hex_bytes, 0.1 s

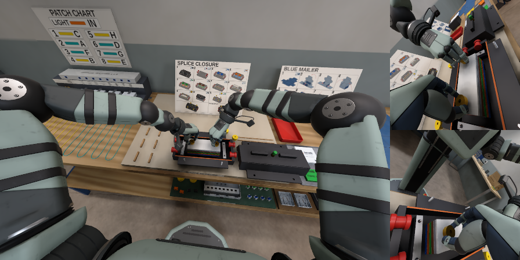R 97 482 340, 0 100 0, -78 0 -63, 10, tips 13 24 104, 13 54 105, 6 38 52, -8 35 47. L -15 479 351, 0 100 1, -82 1 -58, 10, tips 14 -24 104, 13 -55 105, 6 -38 53, -8 -36 47. Base. Head 6 49. Camera 582, 0 75 66, 100 0 0

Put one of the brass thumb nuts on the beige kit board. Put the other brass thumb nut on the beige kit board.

7FF7FF7E7800800800FFF8008008008008008008008008008008008007FF7FE7F5800800800FFF800800800800800800800800800800800800800800800800800
